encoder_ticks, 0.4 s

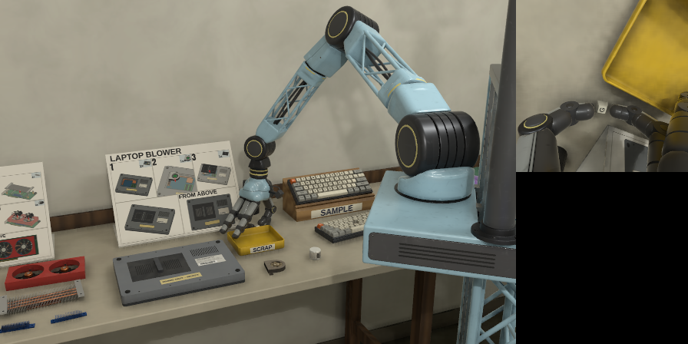R joints 59 62 30 98 -42 33 -72, 614 -389 4, 4 8 -100, 41 91 9, 22, tips 0 -24 156, 30 125 157, 0 22 160, -30 123 159. Torso joints 593. Base. Camera 43 1181 744, 32 -90 -31, -94 -33 -2
2722,2748,2394,3157,1575,2428,1230,22,0,-24,156,30,125,157,0,22,160,-30,123,159,593,0,0,2048

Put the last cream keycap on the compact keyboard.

2723,2753,2396,3155,1576,2428,1227,12,0,-21,158,30,125,157,0,14,160,-30,125,156,593,0,0,2048
